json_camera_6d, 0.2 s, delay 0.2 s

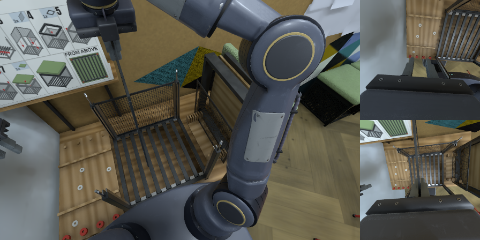R -160 -163 407, -14 39 91, 93 -27 26, 4. L -470 86 451, 0 57 82, 92 -31 22, 30. Base. Camera 881, 0 -58 -82
{"right": {"position": [-0.160, -0.163, 0.407], "rotation": [-0.352, -0.880, 0.319, 0.925, -0.275, 0.262], "gripper": 0.004}, "left": {"position": [-0.470, 0.086, 0.451], "rotation": [-0.382, -0.757, 0.530, 0.924, -0.312, 0.221], "gripper": 0.030}, "base": [0.000, 0.000, 0.000]}

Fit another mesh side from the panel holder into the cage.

{"right": {"position": [-0.248, -0.121, 0.407], "rotation": [-0.354, -0.874, 0.333, 0.921, -0.264, 0.285], "gripper": 0.000}, "left": {"position": [-0.470, 0.086, 0.451], "rotation": [-0.382, -0.757, 0.530, 0.924, -0.312, 0.221], "gripper": 0.030}, "base": [0.000, 0.000, 0.000]}
